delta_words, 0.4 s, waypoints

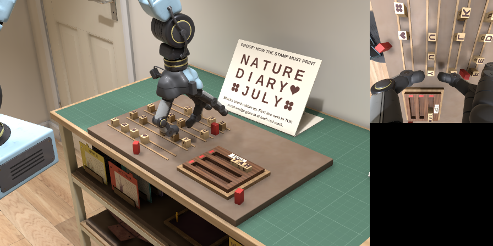R -37 627 1186, 3 100 2, 76 -4 65, 28, tips 0 -27 158, 30 123 159, 0 24 160, -30 124 157. Camera 695, -2 46 89, 100 5 0

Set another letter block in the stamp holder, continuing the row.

R left 26 down 10 away 28 tipaway 0 open 1t500500500i500502498m500500500r500500500
